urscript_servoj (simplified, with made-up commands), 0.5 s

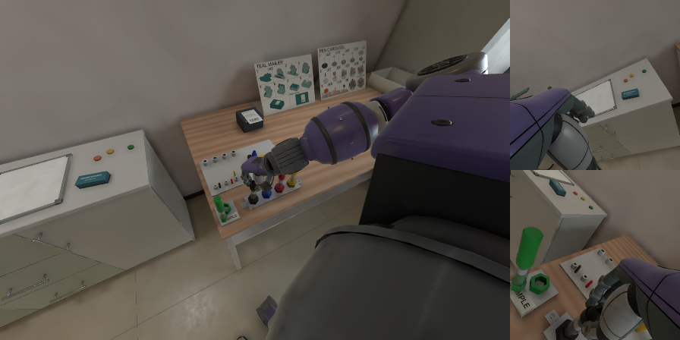R joints 90 86 -112 136 19 -49 76, 343 -285 103, -1 0 -100, 100 5 -1, 16, tips 16 30 124, 24 61 125, 6 60 125, -10 43 56. L joints 96 60 -38 117 73 -106 44, 447 265 445, 0 0 -100, -100 0 0, 96, tips 15 12 123, 21 -106 124, 4 -106 125, -13 -107 122. Torso joints 496. Base. Head -45 50. Camera 104 -54 577, 45 -45 -77, -71 -71 0
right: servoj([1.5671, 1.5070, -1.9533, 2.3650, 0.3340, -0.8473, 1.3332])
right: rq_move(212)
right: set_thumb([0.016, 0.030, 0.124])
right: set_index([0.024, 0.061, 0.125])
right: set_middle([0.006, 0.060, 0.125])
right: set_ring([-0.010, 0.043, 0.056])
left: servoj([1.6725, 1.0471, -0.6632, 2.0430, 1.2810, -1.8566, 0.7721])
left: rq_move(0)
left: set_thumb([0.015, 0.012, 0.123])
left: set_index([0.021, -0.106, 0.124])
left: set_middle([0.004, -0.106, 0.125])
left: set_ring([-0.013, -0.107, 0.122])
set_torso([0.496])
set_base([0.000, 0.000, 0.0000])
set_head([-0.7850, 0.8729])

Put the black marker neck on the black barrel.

right: servoj([1.5283, 1.3804, -1.9336, 2.4133, 0.2886, -1.2177, 1.7456])
right: rq_move(252)
right: set_thumb([0.018, 0.051, 0.117])
right: set_index([0.022, 0.052, 0.122])
right: set_middle([0.006, 0.051, 0.120])
right: set_ring([-0.010, 0.042, 0.057])
left: servoj([1.6675, 1.0481, -0.6647, 2.0419, 1.2792, -1.8528, 0.7706])
set_base([0.000, 0.000, 0.0001])
